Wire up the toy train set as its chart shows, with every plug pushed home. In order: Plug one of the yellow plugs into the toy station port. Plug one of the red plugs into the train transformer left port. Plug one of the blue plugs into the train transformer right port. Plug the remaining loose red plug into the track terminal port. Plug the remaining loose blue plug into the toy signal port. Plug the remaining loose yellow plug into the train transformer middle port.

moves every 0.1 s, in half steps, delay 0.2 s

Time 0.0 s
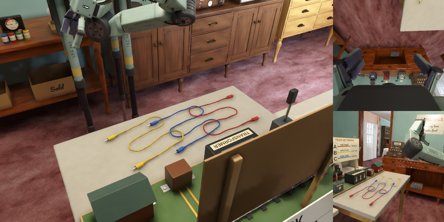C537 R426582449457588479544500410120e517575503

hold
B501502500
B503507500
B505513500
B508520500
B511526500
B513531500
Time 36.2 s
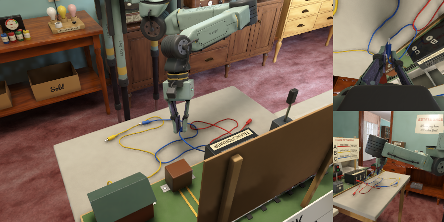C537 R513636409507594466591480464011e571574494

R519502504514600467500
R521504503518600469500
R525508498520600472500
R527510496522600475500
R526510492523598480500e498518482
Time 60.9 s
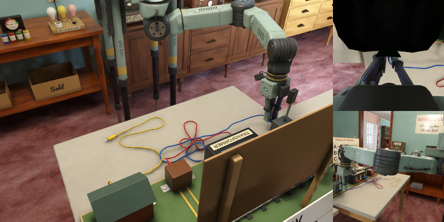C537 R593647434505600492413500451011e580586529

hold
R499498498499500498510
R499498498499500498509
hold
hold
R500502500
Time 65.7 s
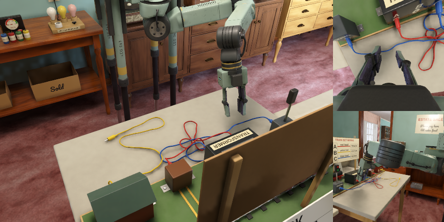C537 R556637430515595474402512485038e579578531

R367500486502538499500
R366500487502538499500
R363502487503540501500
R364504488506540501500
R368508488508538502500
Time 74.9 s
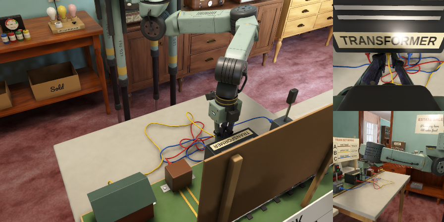C537 R545647405502600497412500452016e572582492

hold
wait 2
R496480505500500500515
R492460513497500499537
R481440532491500497500
R471432553484500494500
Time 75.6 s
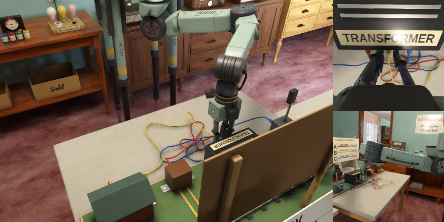C537 R545645406502600497412500452026e572581493

R460426573477500491500
R456430581473500489500
R458440574474500491500
R466454560480500492500
R478470539488500496500
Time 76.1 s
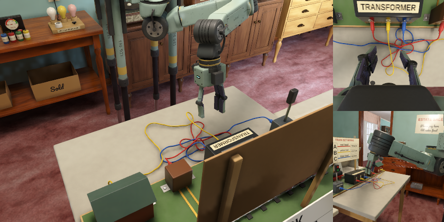C537 R536627422509597478412498452059e575570511

R487482523494500499500
R493492512497500499500
R496496505
R498498501
hold
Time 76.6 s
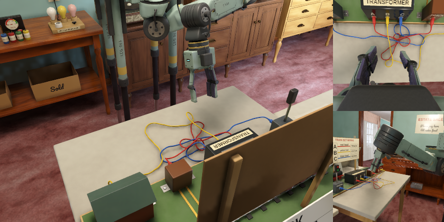C537 R531621430513594469412496452059e575566523

hold
hold
hold
hold
hold
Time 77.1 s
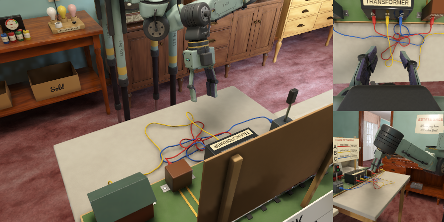C537 R531620430513594470412496452059e575566523

hold
hold
hold
hold
hold
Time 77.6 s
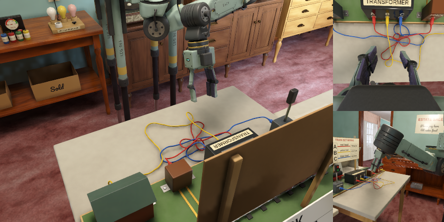C537 R531620430513594470412496452059e575566523

done
